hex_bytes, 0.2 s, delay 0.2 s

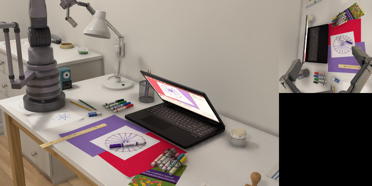R -190 204 1269, 68 71 -18, -53 31 -79, 92. Camera 1432, 1 35 94, 100 -2 0

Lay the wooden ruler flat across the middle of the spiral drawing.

7B981F8317F17B77A0712
